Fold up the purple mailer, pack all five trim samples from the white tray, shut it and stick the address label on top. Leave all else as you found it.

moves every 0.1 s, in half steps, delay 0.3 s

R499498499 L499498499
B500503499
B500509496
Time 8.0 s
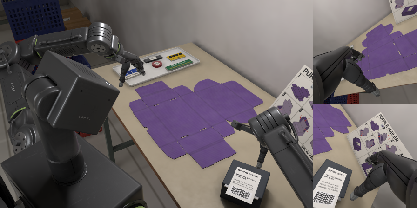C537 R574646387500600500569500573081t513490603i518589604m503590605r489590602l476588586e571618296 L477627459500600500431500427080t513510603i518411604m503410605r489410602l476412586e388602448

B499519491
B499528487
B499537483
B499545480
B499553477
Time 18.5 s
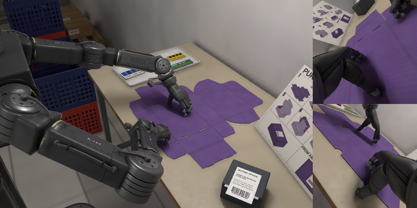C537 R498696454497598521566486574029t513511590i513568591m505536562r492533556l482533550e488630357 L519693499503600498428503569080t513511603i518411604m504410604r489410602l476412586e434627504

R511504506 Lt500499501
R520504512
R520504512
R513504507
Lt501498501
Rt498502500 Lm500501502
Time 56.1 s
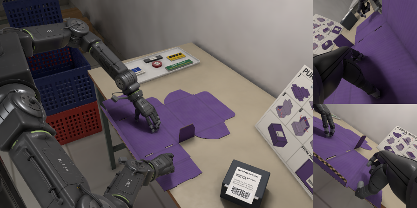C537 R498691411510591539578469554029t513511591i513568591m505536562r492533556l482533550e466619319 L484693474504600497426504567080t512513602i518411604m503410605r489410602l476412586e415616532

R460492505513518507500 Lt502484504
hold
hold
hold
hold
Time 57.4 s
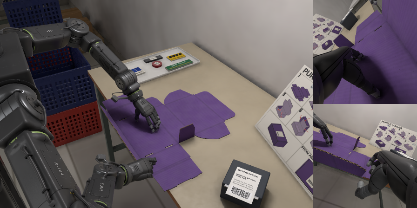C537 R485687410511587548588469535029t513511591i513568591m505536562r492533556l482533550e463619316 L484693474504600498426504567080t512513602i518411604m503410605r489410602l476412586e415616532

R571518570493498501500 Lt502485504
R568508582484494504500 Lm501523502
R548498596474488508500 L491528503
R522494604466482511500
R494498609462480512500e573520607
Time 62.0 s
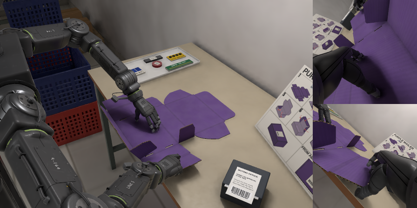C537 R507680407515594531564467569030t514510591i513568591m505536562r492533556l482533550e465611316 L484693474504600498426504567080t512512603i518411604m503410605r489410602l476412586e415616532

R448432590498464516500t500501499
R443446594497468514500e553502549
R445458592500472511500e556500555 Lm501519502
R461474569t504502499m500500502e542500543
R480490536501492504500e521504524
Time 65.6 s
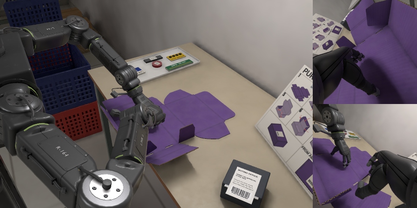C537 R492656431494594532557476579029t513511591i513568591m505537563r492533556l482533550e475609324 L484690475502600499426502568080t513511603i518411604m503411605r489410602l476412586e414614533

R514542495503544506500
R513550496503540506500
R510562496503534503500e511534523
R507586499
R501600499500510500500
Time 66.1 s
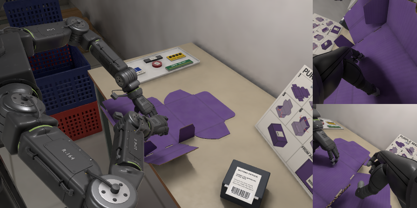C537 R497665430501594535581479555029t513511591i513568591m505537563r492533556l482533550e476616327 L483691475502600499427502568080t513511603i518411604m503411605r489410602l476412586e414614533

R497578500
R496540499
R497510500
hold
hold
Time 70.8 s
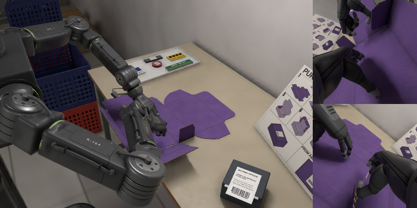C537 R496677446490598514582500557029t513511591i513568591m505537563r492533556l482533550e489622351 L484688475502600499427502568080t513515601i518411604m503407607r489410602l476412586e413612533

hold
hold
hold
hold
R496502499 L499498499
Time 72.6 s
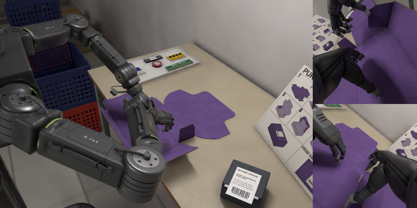C537 R498673445490598514582500557081t513477596i517606592m503595597r488585598l477568589e489620351 L483687475501600499427502568080t513511603i518411604m504410606r489410602l476412586e414611533

Lm500503500
Rl500501499 Li498500500m500521498r500511501l500503502
Li496500500m500544483r500539494l501520506
Li496500500m501546467r501552474l505547495
Li497500500m502531464r502542458l506552471
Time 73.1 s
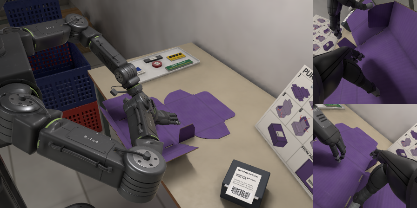C537 R498673445490598514582500557081t513469589i517610590m503611591r489611588l474605569e489620351 L483687475501600499427502568080t513511603i518411604m504412606r489410602l476412586e414611533

Lm502512475r502520460l504534461
Lm501504490r500504477
Lm500502494r501501492
Rt500501501i500499501m500499501r500499501l500499501 Lt500499500i500501500m500500496r500500497l501499495
R497498503499490499500t500506506i500493506m500493506r500494505l502495506 L498498516500500497500t500494501i500506501
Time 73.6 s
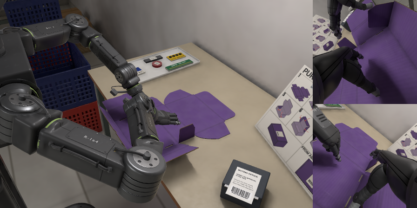C537 R498673445490598514582500557081t513469589i517610590m503611591r489611588l474605570e489620351 L483687475501600499427502568061t513511603i513411604m505463567r491466561l482469559e414611533

R498496507499476496500t500511509i500488509m500488509r500489509l502491510 L504498538t500490499i500511497
R498496510499464493500t500511508i500487509m500488509r500489509l502491509 L506498558500500494500t500487494i500515489l500500499
R498496510499458493500t500508505i500487508m500487508r500488508l501489509 L507500568500500494500t500487488i500513487
R498496510499456493500i500495503m500495503r500494504l500495504 L507502568502498493500t500489488i500509490
R500496508499456493500t500503502i500495503m500495503r500494503l500495504 L507504568502498493500t500496493i500503496
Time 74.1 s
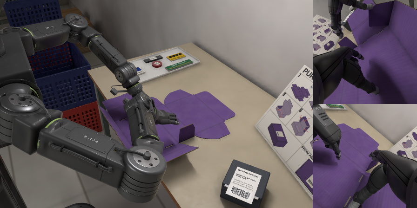C537 R498673446490599513577499563081t513475595i517602597m503603597r489603594l476599577e489619350 L484687479502600499427502568048t513503604i513421604m505463563r491466555l482467551e411611535

R498496507499456493500t500505503m500497502r500496502 L507506568502498490500t500497497i500499500
R497500506497456494500t500506503 L506506569502500490500t500495499i501505499m500500499r500500499l500500499
R496502507499456493500t500502500i500495502m500497501e507480507 L505506568502500490500t500498499i500501500r501500500l501500500
R493504510500456494500t500498498i500499500m500499500 L503506569502500490500t500497500i500505499r500500499l500500499
R489508511500456494500t500503501i500499500m500499500 L503506569502498490500t500501499i499498500r500500501l501500500
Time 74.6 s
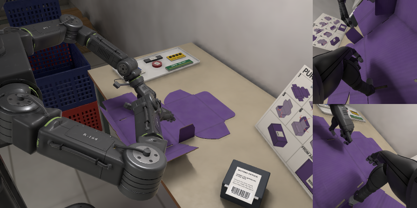C537 R498673448492599508552497585081t513484601i517592603m503593604r489593601l476590584e490616350 L486688494508600499426506567031t513491592i513431592m505463563r491466555l482467550e404615538

R486514514497456494500t500512504i500496502m500497501 L503506569502498490500m500500501
R479522518499456493500t500523505i500490503m500494501 L503506567502500490500
R473532524499456493500t501525503i500488503m500493501 L503508567502500490500i500499500e484518501
R466544528499456493500t500492498i500505498m500503499 L502514562502498490500e487524498
R463554531499458493500 L501522555502498490500e490528496
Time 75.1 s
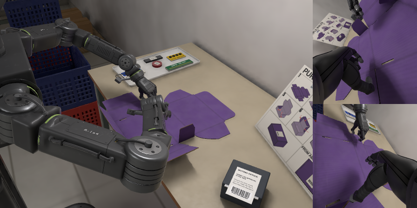C537 R496675450494600505521497598081t513492603i517588604m503590605r489592601l476590585e492613354 L488689509515599500427511567028t513489590i513433591m505463562r492466555l483467550e398620540

R464562529497460494500 L501522538500498492500
R470566524497466494500m500502500
R480552514499476496500
R489530505
hold
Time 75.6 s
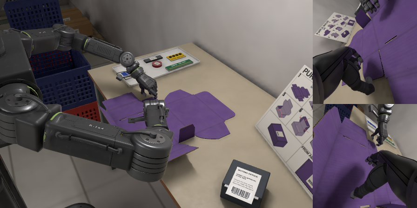C537 R489686457498600502488498599081t513489603i517590603m503591604r489592601l476590585e493618364 L489693521521598501427516567028t513489590i513432591m505463563r492466556l483467550e396625539

hold
hold
hold
hold
R500498497 L500498497
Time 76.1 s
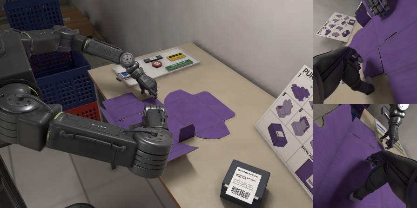C537 R488691458499600501481498598081t513488602i517591603m503591605r489592601l476590585e493620366 L489693522522598501427516567028t513489590i513432591m505463563r492466556l483467550e396625539

L500496497
hold
hold
R499498499
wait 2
R499510499
R499528499
R499530499
R499520499
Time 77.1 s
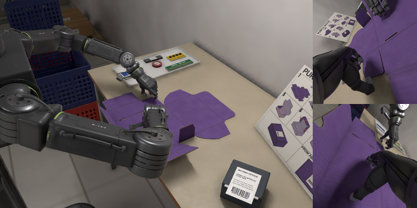C537 R488691458499600501481498598081t513488602i517591603m503591605r489592601l476590585e493620366 L489693522522598501427516567028t513489590i513432591m505463563r492466556l483467550e396625539

hold
hold
L501518501500502500500
R497516497t500502501m500501500 L503534503
R497520497t500506502i500498501m500500501 L503532500
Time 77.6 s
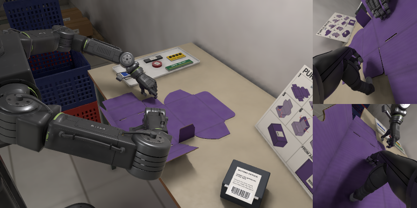C537 R488694458500600503481497598081t512487602i517591603m503591604r489592601l476590585e493622366 L489693521522598501427516567028t513489590i513432591m505463563r492466556l483467550e396625539

R497524497t500511503i500495502m500499501 L504516496
R497528497 L509510486
R499530499 L513510479499500499500
Rt501510503i500498500 L512508480492500491500
R500532497t501509503i500499500m501499502 L506504489483502483500
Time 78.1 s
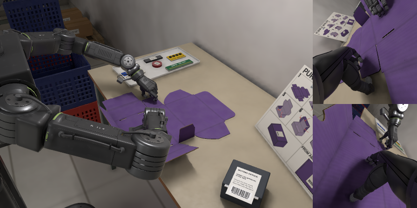C537 R488694458500600503481498598081t512487602i517589604m503591603r489592601l476590585e493622367 L489696521522598501428516567028t512488590i513432591m505463563r492466556l483467550e398627537

Rt501508503 L504502493476502476500t503499500
Rt501507502i500501500 L503502494474500473500
Rt501506502 L504500496476500476500t505498500
Rt501505502i500502500m500501502 L506500494481500480500t505497500
Rt501505502 L507496493487500487500t506497500
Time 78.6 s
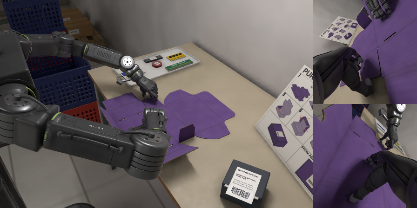C537 R488694459501600503481497598081t512486602i517587604m503590603r489592601l476590585e493622367 L490695520531595493430528566031t510491591i513432591m505463563r492466556l483467550e394634536

L507490490
R499530493496498501500 L509480486t505496499e497490506
R499532493 L510468485
Rt500505502 L512458478501500504500t505494498
Ri500502499 L517452469506500509500t505493497
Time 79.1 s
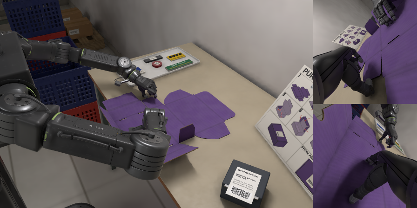C537 R488694459500600504481496598081t512485601i517588604m503589603r489592601l476590585e493622367 L490693520541590484434541562032t512492592i513432591m505463563r492466556l483467550e391637535

L528450451512496516500
Rt500504501 L538454438518492519500
L545470426522488523500t505496498e578402503
L549492419522486523500e599392485
Rt501505502 L551506426524482522500e611388465
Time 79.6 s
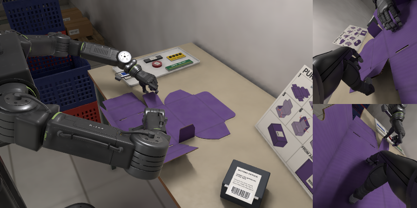C537 R488694459501600504481496598081t512485601i517588605m502589603r489592601l476590585e493622367 L492683516536593490431534564028t512488590i513432591m505463563r492466556l483467550e394625539

R499534493t500505502 L543516433524482519500t500501500e607410449
Rt500506502i500501500 L542528437521482516500t499502500e590458443
L543540438520482512500t498503501e574506442
Rt500505502 L540554444517480509500t498503501e562540443
Rt500506502 L533564454514480506500t498503501
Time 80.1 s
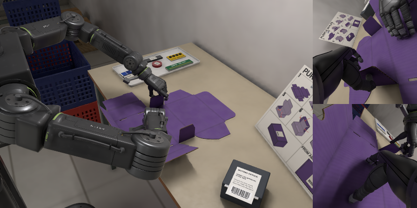C537 R488694459501600503481497598081t513485602i517588604m503590603r489592601l476590585e493622367 L502683500520598509420511559025t517485589i513432591m505463563r492466556l483467550e416607532

Rt500508503i500499500m500500502 L522550471508486503500t498502500
L510528487504492501500t498502500
Rt500507502
L501502501
hold
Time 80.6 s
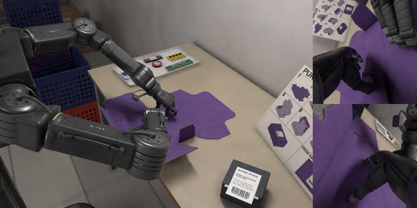C537 R488694459501600503481497598081t513485602i517589604m503590603r489592601l476590585e493622367 L508693490512597521413501549028t514489590i513432591m505463563r492466556l483467550e426614522

Rt500510503i500498501m500499502
Rt500513504i500496501m500498502
Rt500515504 L503504503
Rt500514504i500496501 L504506504
hold
Rt500511503i500499501m500499502 Lt500499500
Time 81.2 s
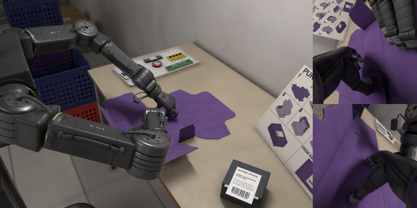C537 R488694459501600503481497598081t513485602i517588604m503590603r489592601l476590585e493622367 L508694490512597521413500549029t513490591i513432591m505463563r492466556l483467550e426615522

Rt500508502
Rt500507502i500501500
Rt500510503i500499500 L503506503
Rt500508503 L503498503
L500462508
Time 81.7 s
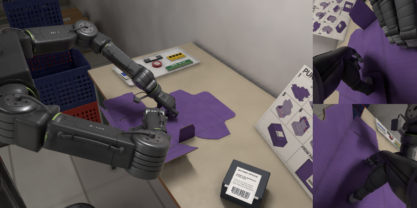C537 R488694458501600503481497598081t513486602i517588605m503590603r489592601l476590585e493622367 L508694490512597521413500548029t513489591i513432591m505463563r492466556l483467550e426615522

Rt500511503i500498500 L496420513
L486396517496494499500e468432539
Rt500510503 L474400517492488497500e457442545
Ri500499501 L456426521485480493500e440466553
Rt500508502i500500501 L439456526479472490500
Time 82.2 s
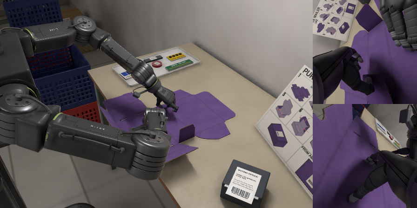C537 R488694459501600503481497598081t513485602i517588604m503590603r489592601l476590585e493622367 L507683492512597521412501548028t513489591i513432591m505463563r492466556l483467550e423608526

Rt500509503 L423484536476466490500
Rt500513504i500497501m500498503 L414502541475464488500
L406520547475464488500
Rt500511503i500498500 L400532549476464487500
Rt500508502i500499500m500499502 L395544549476464487500
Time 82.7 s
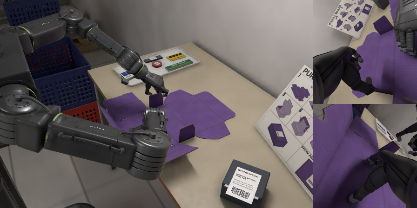C537 R488694459501600503481497598081t513485602i517588605m503590603r489592601l476590585e493622367 L494673498516598510405513528028t513489591i513432591m505463563r492466556l483467550e406607538

Rt500507502i500501500 L390550548476464487500
Rt500506502m500500502 L388554542475464488500
Rt500508503 L388556536475464488500
Rt500511503i500498500m500499502 L389554527475464488500e381522493
L391550517476464487500e396514487
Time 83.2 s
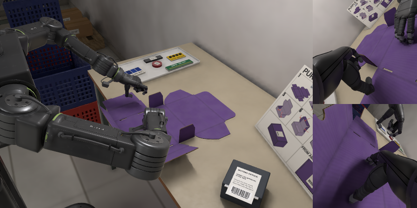C537 R488694459501600503481497598081t513485601i517589604m503590603r489592601l476590585e493622367 L471682508525597498403525498028t513489591i513432591m505463563r492466556l483467550e377620545

R499532496t500509503i500499500 L397540500476464487500e411506486
Rt500508503i501500500m500500502 L404530482476464487500
R499534496t500509503i500499501 L416512459475464488500
Rt500513503i500497501m501498502 L429498441475464488500
Rt500512503i500498501m500499502 L449488433478468488500
